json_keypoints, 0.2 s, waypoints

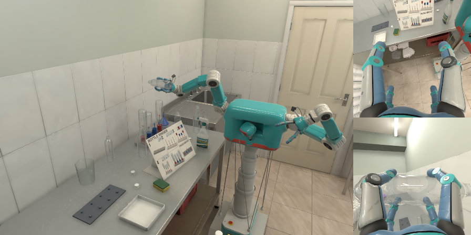R 392 -605 594, 86 -29 42, 9 -72 -69, 81, tips 0 -49 123, 48 0 123, 0 45 123, -44 0 123. L 456 228 448, 7 -74 -67, -86 -39 34, 126, tips 0 73 123, 73 0 123, 0 -73 123, -73 0 123. Base. Camera 1820 258 1041, -82 -42 -39, -46 89 1
{"right": {"points": [289.2, -570.5, 544.3, 387.8, -569.4, 629.1, 397.1, -641.5, 559.8], "thumb": [0.0, -49.1, 123.2], "index": [47.7, 0.0, 123.3], "middle": [0.0, 44.9, 123.1], "ring": [-44.3, 0.0, 122.8]}, "left": {"points": [447.0, 317.0, 528.4, 393.2, 199.4, 473.3, 518.2, 256.4, 423.5], "thumb": [0.0, 72.7, 123.1], "index": [72.8, 0.0, 123.1], "middle": [0.0, -72.8, 123.1], "ring": [-72.8, 0.0, 123.1]}, "base": [0.0, 0.0, 0.000]}

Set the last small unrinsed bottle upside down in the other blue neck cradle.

{"right": {"points": [269.3, -578.0, 544.4, 364.0, -599.7, 626.8, 371.9, -652.0, 559.2], "thumb": [0.0, -42.2, 122.9], "index": [33.9, 0.0, 122.2], "middle": [4.0, 33.9, 122.1], "ring": [-32.2, 0.0, 121.0]}, "left": {"points": [447.1, 316.7, 528.3, 393.4, 199.2, 473.2, 518.4, 256.2, 423.5]}, "base": [-0.1, 0.0, 0.000]}
